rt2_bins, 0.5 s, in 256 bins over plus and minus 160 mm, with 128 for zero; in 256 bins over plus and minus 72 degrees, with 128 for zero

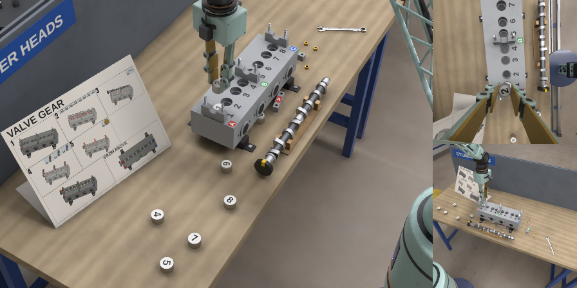R 744 -48 228, 0 1 -100, -98 21 0, 33. Camera 59 1106 1438, 35 -58 -74, -86 -51 0

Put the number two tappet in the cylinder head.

0 121 106 87 128 127 107 254
